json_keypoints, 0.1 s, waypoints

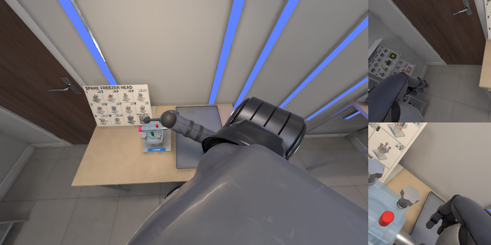R 429 -295 182, 0 0 -100, 70 -72 1, 15, tips 15 26 124, 15 68 126, 6 44 74, -10 40 66, -22 39 60. L 415 449 536, 0 0 -100, -100 0 0, 96, tips 15 12 123, 21 -106 124, 4 -106 125, -13 -107 122, -28 -104 102. Base. Head -48 56. Camera 98 -52 800, 37 -41 -83, -74 -67 0
{"right": {"points": [428.0, -294.9, 301.8, 416.3, -282.8, 181.7, 440.8, -307.9, 181.9], "thumb": [14.8, 25.8, 124.1], "index": [14.9, 68.0, 125.7], "middle": [6.3, 43.6, 74.1], "ring": [-10.0, 40.2, 65.9], "little": [-21.6, 39.0, 59.8]}, "left": {"points": [415.3, 449.0, 655.5, 357.3, 448.9, 535.6, 473.3, 448.9, 535.5], "thumb": [15.0, 12.0, 123.1], "index": [21.1, -105.7, 124.2], "middle": [4.0, -106.2, 125.3], "ring": [-12.6, -106.9, 121.5], "little": [-28.2, -104.4, 102.2]}, "base": [0.0, 0.0, 0.000], "head": [-0.839, 0.984]}

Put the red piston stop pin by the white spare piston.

{"right": {"points": [395.8, -345.4, 361.7, 367.9, -317.1, 241.8, 423.4, -373.3, 241.6], "thumb": [14.6, -7.2, 123.9], "index": [15.0, 100.5, 124.9], "middle": [6.0, 43.8, 73.8], "ring": [-10.0, 40.2, 66.0], "little": [-20.9, 38.8, 59.3]}, "left": {"points": [415.1, 448.8, 655.8, 357.1, 448.9, 535.8, 473.1, 448.8, 535.8]}, "base": [0.0, -0.1, 0.000], "head": [-0.828, 0.988]}
